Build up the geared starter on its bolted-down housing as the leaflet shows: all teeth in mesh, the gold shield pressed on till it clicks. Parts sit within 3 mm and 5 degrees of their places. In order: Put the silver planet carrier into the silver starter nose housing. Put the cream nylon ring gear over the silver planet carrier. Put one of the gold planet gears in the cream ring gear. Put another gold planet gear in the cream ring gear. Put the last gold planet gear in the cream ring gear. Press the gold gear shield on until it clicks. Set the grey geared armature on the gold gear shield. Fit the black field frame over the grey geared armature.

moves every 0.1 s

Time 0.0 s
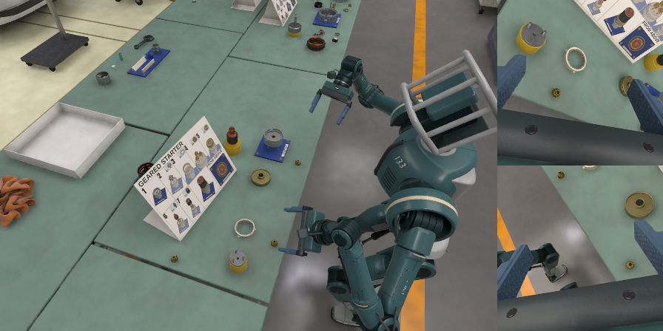C549 R573710492456568442425507565110e638730551 L526723378435563542517459589110e590746316

L500500500500500500460
R500499502500501500500 L498502500499501500460
R500498505500504500500 L496506499498502500460
R500496511501508499500 L491514498495504501460
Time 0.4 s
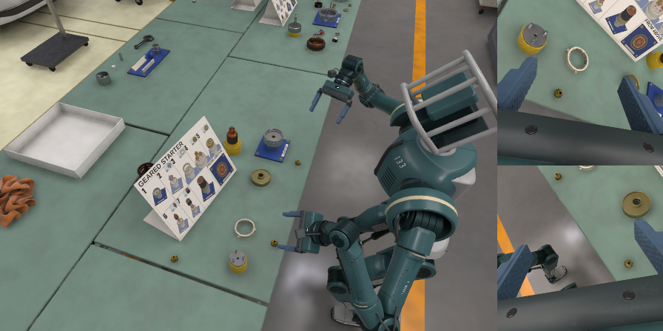C549 R573710493453568444428507569110e639730551 L525725378435564542519461590083e591746316

R500493517501512499500 L485522498492507501460
R500491522501515499500 L479529497490509501460
R500490525501517499500 L476533495488510501460
R500489527501519499500 L475535495487511501463
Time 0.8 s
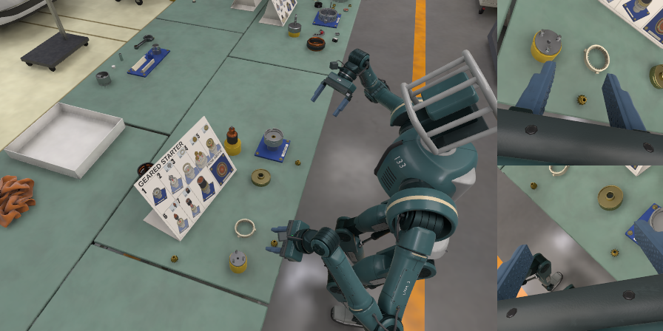C549 R573706503443570457446507584110e644725554 L516738377440570540533476591047e592746315

R501488527501519499500 L475536495487512501500
R501489527502519499500 L475536495487512502500
R501489527502519499500 L475536495487511502500
R501489528501519499500 L476534497489509501500
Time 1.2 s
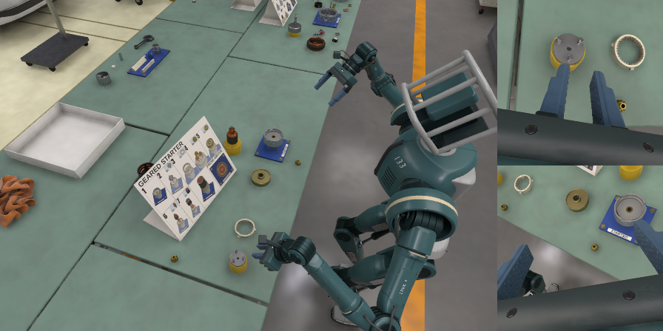C549 R574700515434572477472505596110e650718557 L505754375446576535549494587024e590744315

R502489528501519499500 L478532500492507501500
R502489528501518499500 L483526503495505501500
R502489527502518499500 L489517504
R502489527502519499500e505482502 L495508503
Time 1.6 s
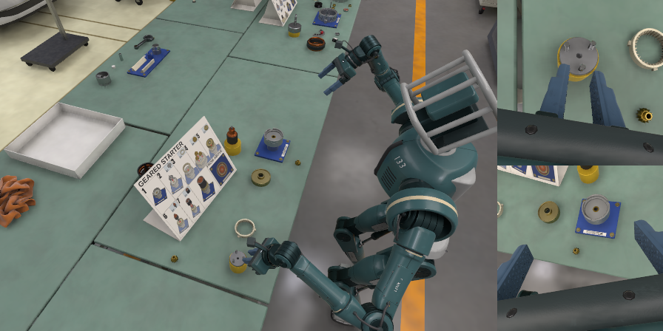C549 R574696527432573497500504600110e653712558 L499764376448578534554500584024e587746318

R503489528501519499500e505485502 L498503501
R503489528501519499500e504486502
R503490527501519499500e502484501
R503489526501518499500e500485501
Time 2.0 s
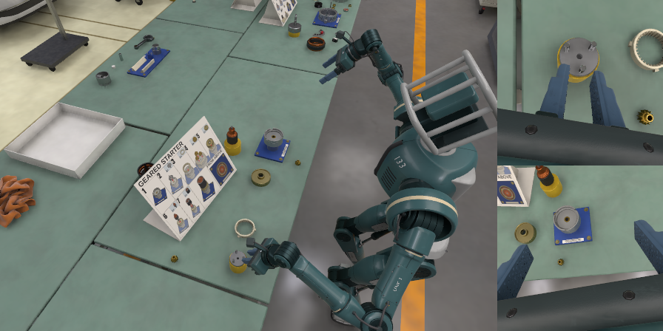C549 R576691539435574517528502596110e655705559 L498764376447578534554500584024e587746318

R504490524501516499500e499488501
R503493518501512499500e498490501
R501495512501508499500e498493501
R500497506501505500500 Le500502502
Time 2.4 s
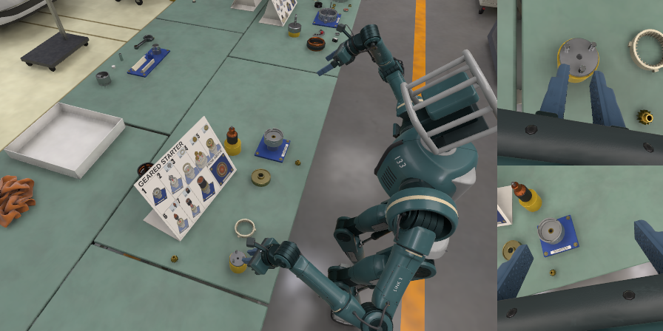C549 R577688546440575529544500590110e654701559 L498764376447578534554500584024e587746318

R500500502
hold
hold
hold
L499504502
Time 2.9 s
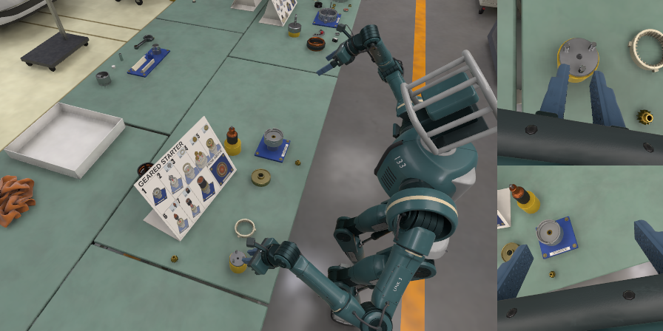C549 R577688546440574530545500590110e654701559 L498764376447578534554500584024e587747319

L498509504
L495516507
L493520509
L492520508
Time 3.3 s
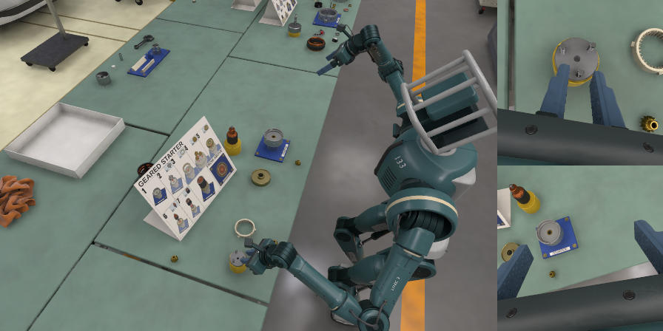C549 R577688546440574530544500590110e654701559 L497771379448578534554500584024e586749322

L492515505
L494509503
L497504502
hold
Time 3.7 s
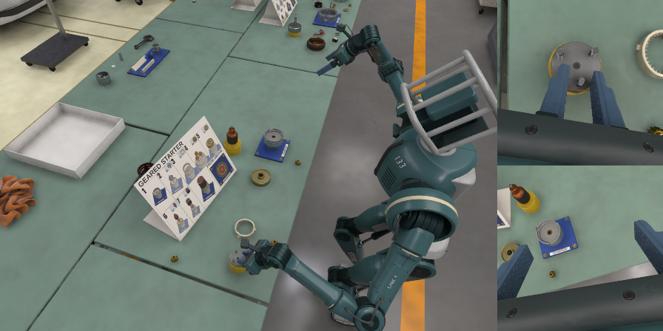C549 R577688546440574530544500590110e654701559 L494775380447578534554500584024e585751324

hold
L500500500500499500476
hold
hold
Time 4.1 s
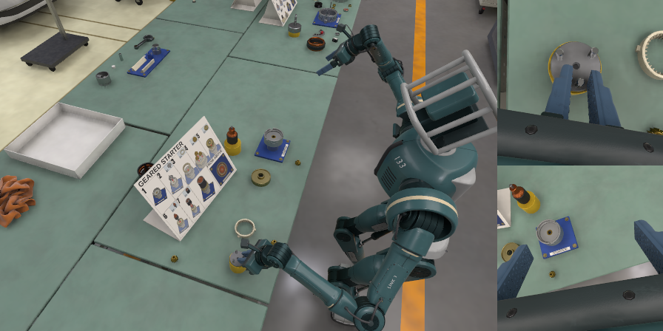C549 R577688546440574530544500590110e654701559 L494775381447578533553500585013e585751324

hold
hold
hold
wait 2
L500494499
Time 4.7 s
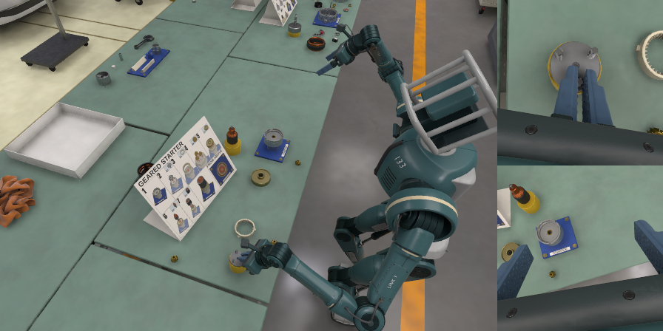C549 R577688546440574530544500590110e654701559 L494775381447578533553500585007e585751324

L500487499
L500475500
L501466502
L502463507500501500500
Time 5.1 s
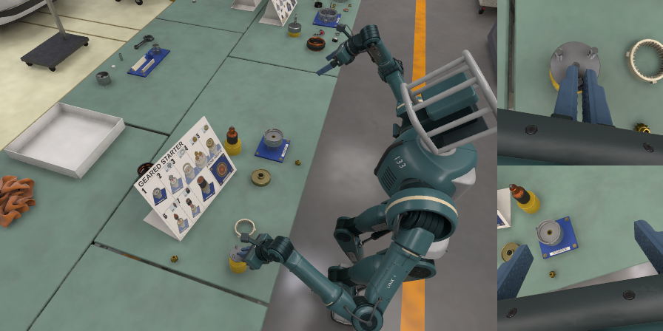C549 R577688546440574530544500590110e654701559 L494764381447578533553500585007e582748323

L504466516500503500500
L509478532500504500500e485501515
L513489546500506501500e485508524
L514495553501507500500
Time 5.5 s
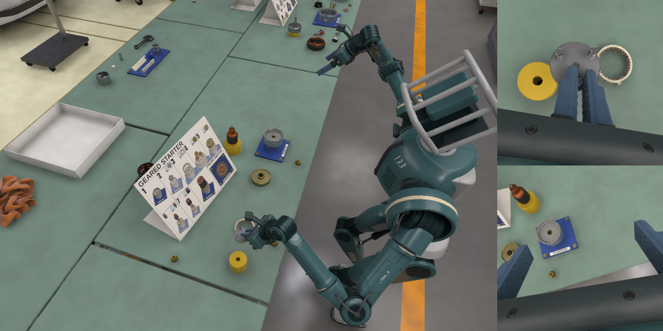C549 R577688546440574530545500590110e654701559 L498756396450578537559501580007e575748330

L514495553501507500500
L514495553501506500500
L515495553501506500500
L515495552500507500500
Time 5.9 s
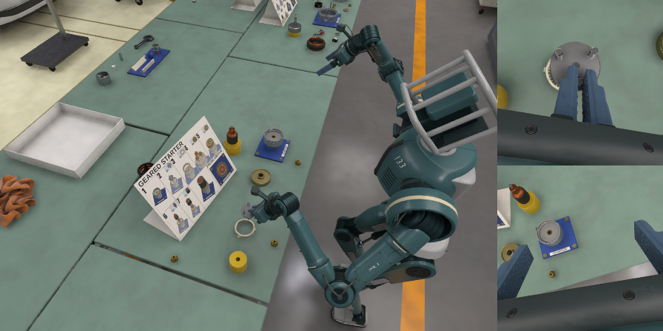C549 R577688546440574530545500590110e654701559 L505754420454578542567500575007e568750343

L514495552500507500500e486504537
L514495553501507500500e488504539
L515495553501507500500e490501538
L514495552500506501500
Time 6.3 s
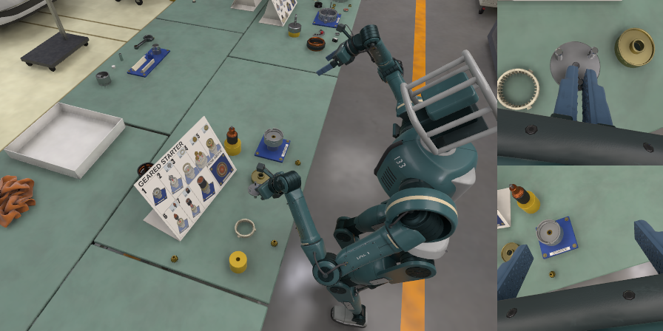C549 R577688546440574530544500590110e654701559 L511752443458578546574499567007e563751359

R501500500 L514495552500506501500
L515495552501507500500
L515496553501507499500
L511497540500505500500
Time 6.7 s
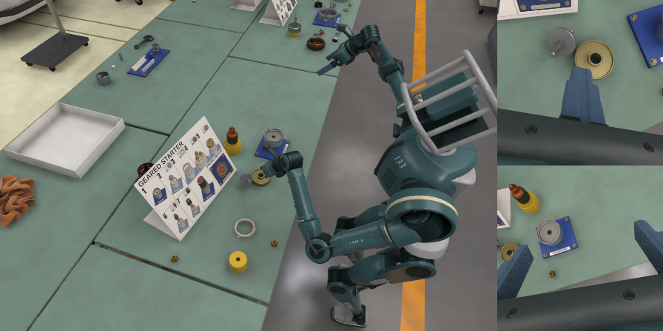C549 R577688546440574530545500590110e654701559 L517750465463578550580499560000e559748376

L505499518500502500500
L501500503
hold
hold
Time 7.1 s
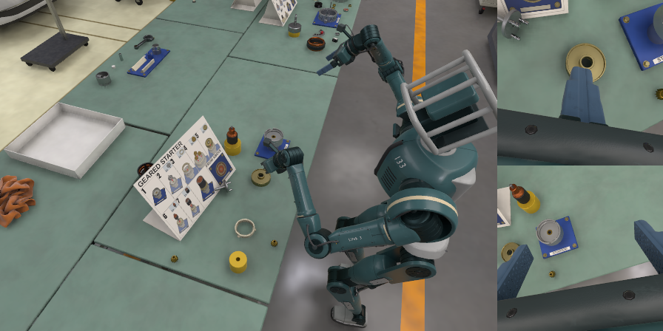C549 R577688546440574530544500590110e654701559 L518749468463578551581499559000e559747380

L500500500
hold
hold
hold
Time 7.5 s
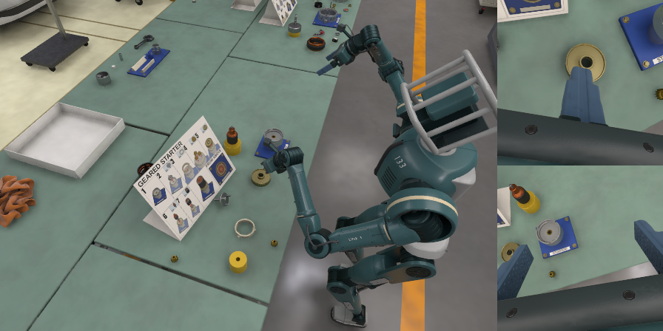C549 R577688546440574530544500590110e654701559 L518749468463578551581499559000e559747380

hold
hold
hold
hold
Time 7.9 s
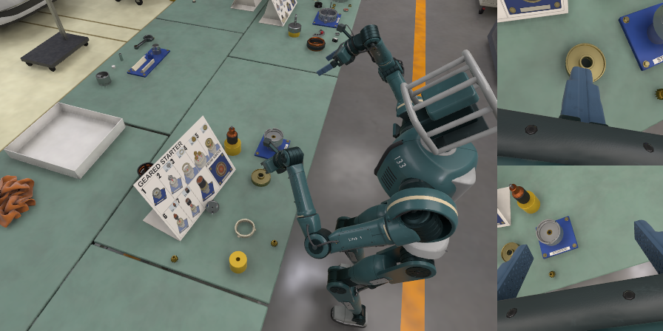C549 R577688546440574530544500590110e654701559 L518749467463578551581499559000e559747380

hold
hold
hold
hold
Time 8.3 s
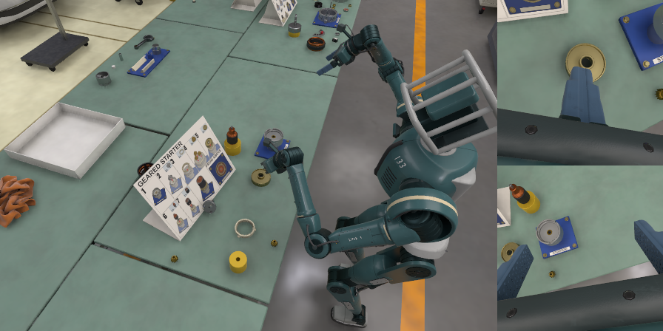C549 R577688546440574530544500590110e654701559 L518749467463578551581499559000e559747380

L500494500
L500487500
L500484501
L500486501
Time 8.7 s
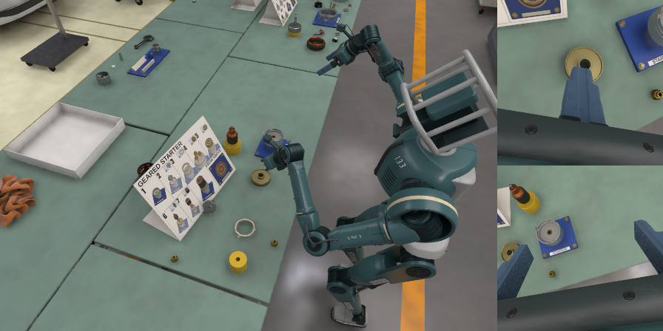C549 R577688546440574530544500590110e654701559 L518744468463578551581499559000e557745381

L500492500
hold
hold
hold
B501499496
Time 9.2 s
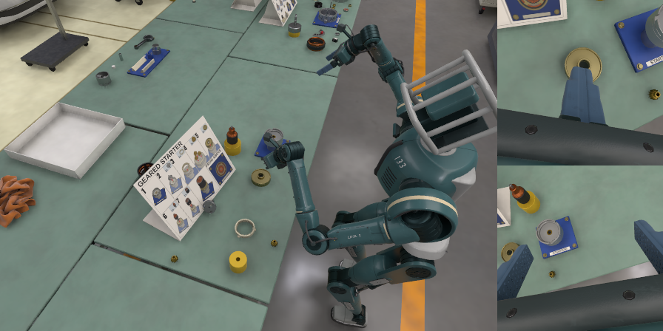C549 R577688546440574530545500590110e654701559 L518743468463578551581499559000e557743381

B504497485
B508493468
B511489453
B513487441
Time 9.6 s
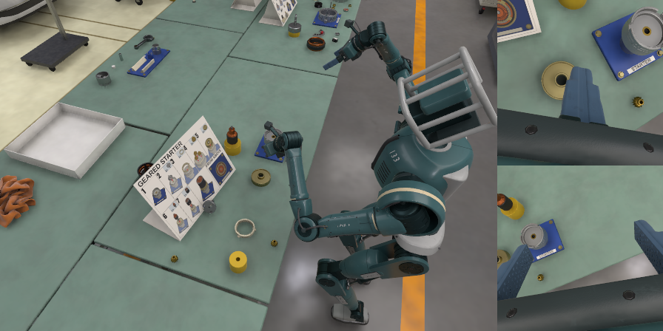C549 R588688558444574536554500584110e664701561 L521743486469578555587499550000e551744393

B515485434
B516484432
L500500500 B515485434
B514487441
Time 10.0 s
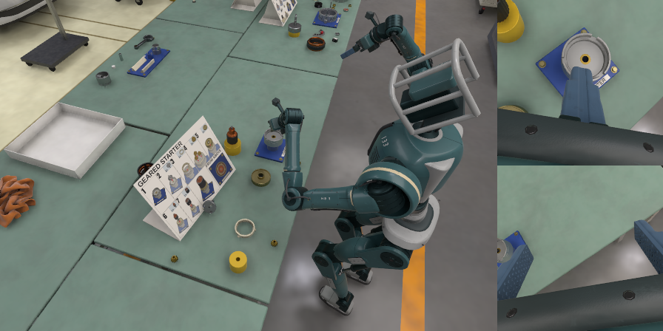C549 R613688577452574547570500572110e687701564 L532743520481578559595499532000e544743422

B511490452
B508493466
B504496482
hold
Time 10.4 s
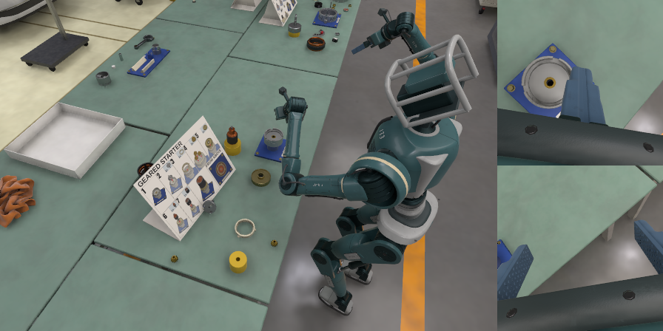C549 R625688583456574551576500565110e700701564 L539743533486578561597499523000e542743438

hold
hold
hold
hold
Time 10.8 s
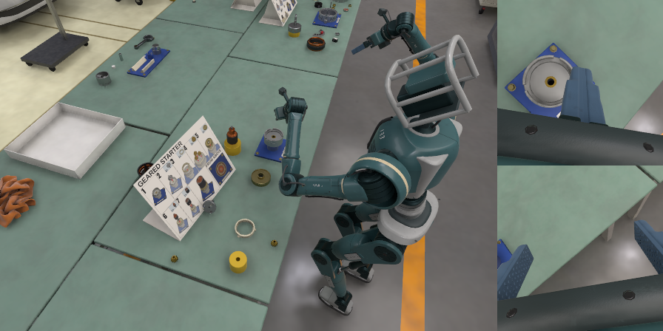C549 R624688582456574551576500565110e700701564 L539743533486578561597499523000e542743438

hold
L499500499500500500532
L497501497500498499500
L494502493500495497500
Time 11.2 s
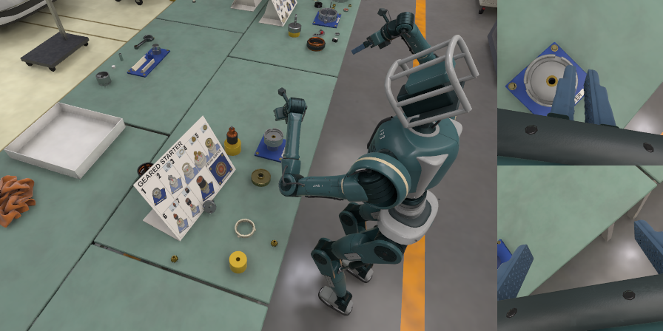C549 R624688582456574551576500565110e700701564 L538743532485578561597498526015e542744437

L491502489500492495500
L488503485500489494500
L485505481500487493500
L482505479500485492500e495503484
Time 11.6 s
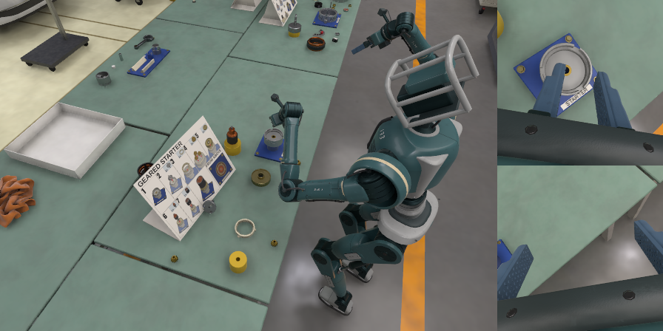C549 R624688582456574551576500565110e700701564 L533745525483579558590489542032e541746433

L481505478500484492500e491499482
L481505477500484492500
L481506477499484491500e495502484
L481505477499484491500e491497481
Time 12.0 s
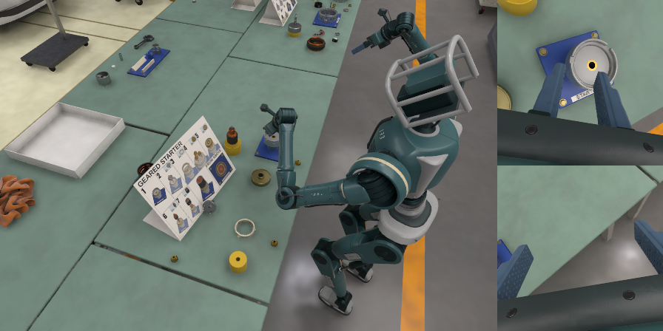C549 R624688582456574551576500565110e700701564 L524747515480582553575478562032e538746426

L481505477500483491500e492497481
L481505478500483491500
L482506478500484491500
L482506477500484492500e493496481
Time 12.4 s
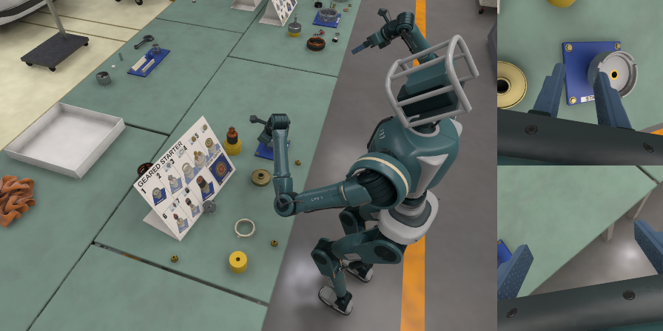C549 R624688582456574551576500565110e700701564 L516750505478585548554469579032e536746418

L482505477500484492500e493495482
L481505477500484491500e497498485
L482506477500484491500e500501488
L482506477499484492500e499501488
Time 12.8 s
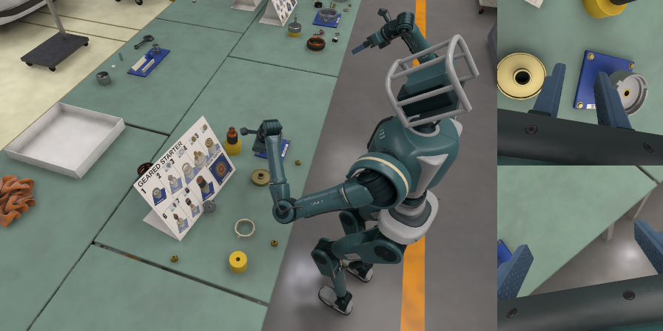C549 R624688582456574551576500565110e700701564 L508752495478588543529464589032e534746411

L482505478499484491500e495495484
L482505477500484491500e494493482
L482505477500484492500
L482506477500484491500
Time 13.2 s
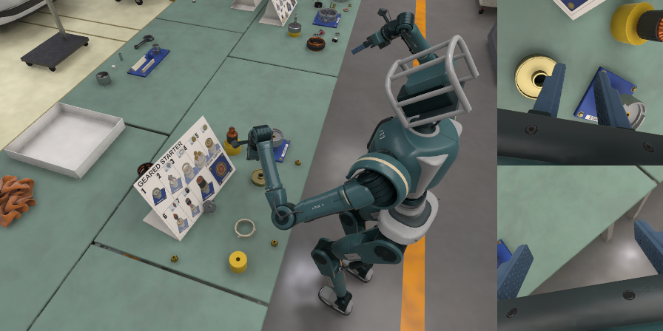C549 R624688582456574551576500565110e700701564 L500754485480590537501462592032e533744404

L482505478500484491500
L482505478500484492500
L482505477500484492500
L483505477500484491500e498495489
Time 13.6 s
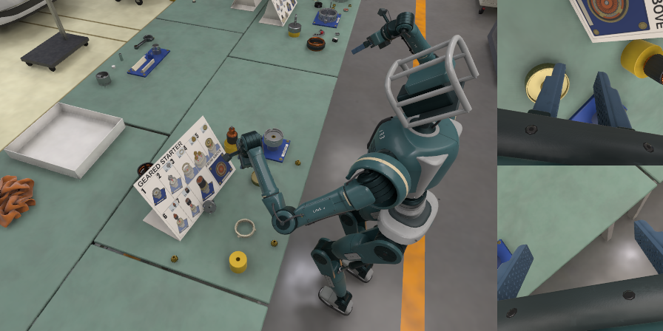C549 R624688582456574551576500565110e700701564 L492756475483593533474463589032e533744400

L483505478500484491500e496491486
L482505478500484491500
L482505477500484491500
L483505478500484492500
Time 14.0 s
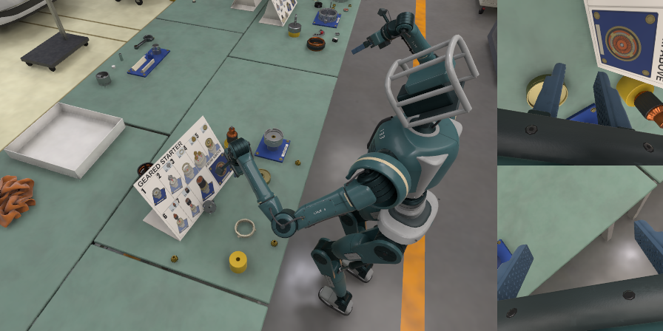C549 R624688582456574551576500565110e700701564 L485759465488595530448468579032e531741395

L483505478499484492500
L483505478500484491500
L482505478500484491500
L482505478500484492500
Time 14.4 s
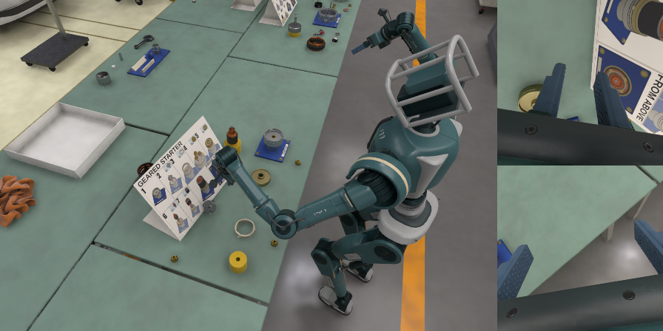C549 R624688582456574551576500565110e700701564 L477761455494596527427477564032e531739394

L483504478500484492500
L483505478500484492500
L482505478500484491500
L482505478500484491500
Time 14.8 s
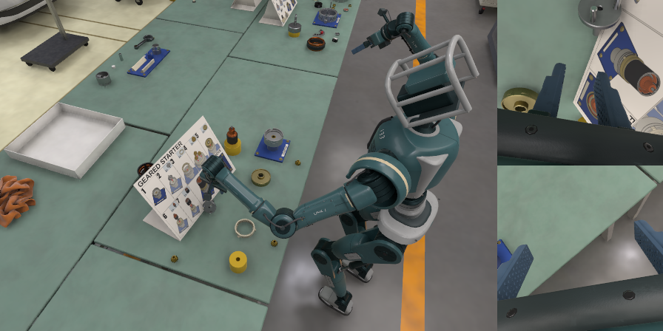C549 R624688582456574551576500565110e700701564 L469763445500596527411488544032e529736393

L483504478500484492500
L484506479500485492500
L486510482500487493500
L489516487499489495500
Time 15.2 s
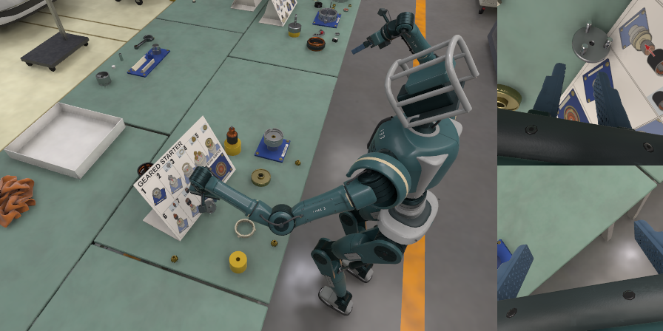C549 R624688582456574551576500565110e700701564 L463767437505596527403499524032e527733394

L493517493499494498500
L497514498500498499500
L500508499
hold
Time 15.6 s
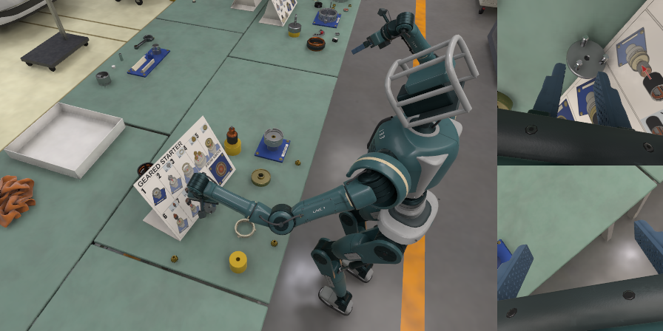C549 R624688582456574551576500565110e700701564 L462772436506596527402500520032e527733394

L500500500
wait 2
L500504501499501501500
L501508503
L502514505499501500500
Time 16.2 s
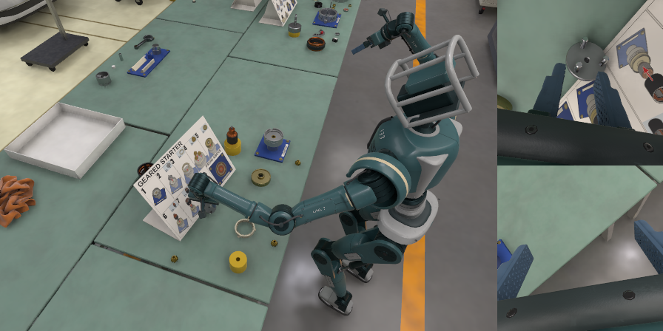C549 R624688582456574551576500565110e700701564 L462773436505596526402500521032e528734394

L501518506499501500500
L501518505e503508507
L501514503
L501509502
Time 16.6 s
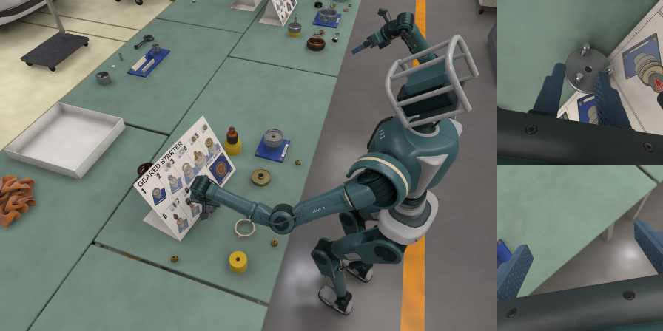C549 R624688582456574551576500565110e700701564 L463781438506597525402500522032e529737397

L500505502
hold
hold
L500499500500500500468
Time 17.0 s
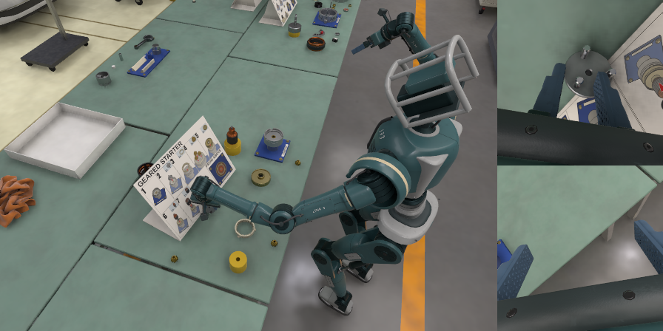C549 R624688582456574551576500565110e700701564 L463782439506597525403500522032e529737397

hold
hold
hold
hold
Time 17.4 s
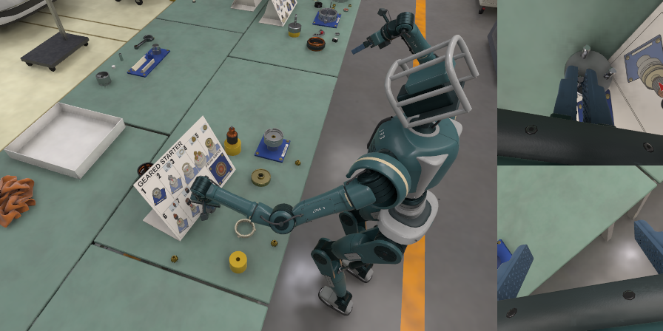C549 R624688582456574551576500565110e700701564 L463782439506597525403500522007e529737397

hold
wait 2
L500495499
L500488499
L500477500500501501500
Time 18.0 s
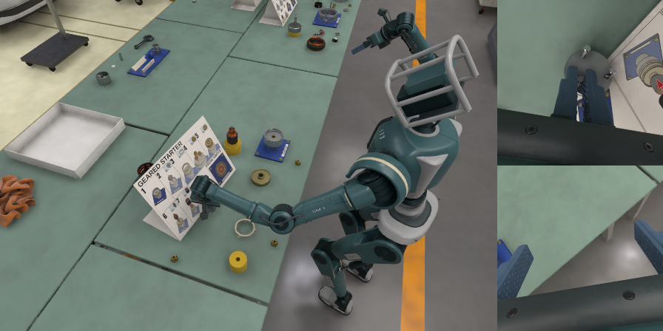C549 R624688582456574551576500565110e700701564 L463780439506597525402500522007e529736397

L500471500499502502500
L500475500496505504500
L499482499494508507500
L499488498493511508500
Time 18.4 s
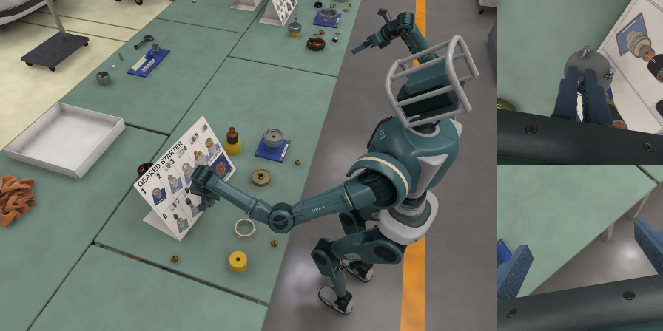C549 R624688582456574551576500565110e700701564 L462769438501598520405495529007e527733396

L498491497492512509500
L498492498492512510500
L498492498492512510500
L498492498492512510500
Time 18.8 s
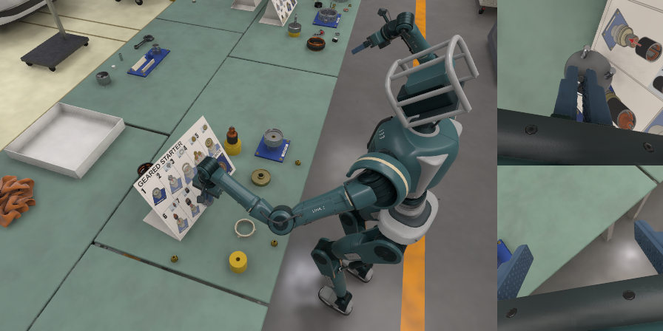C549 R624688582456574551576500565110e700701564 L461766437490599508413487547007e527733393

L498491499492513510500
L498491499491513510500
L498491498491512510500
L498491499492512510500
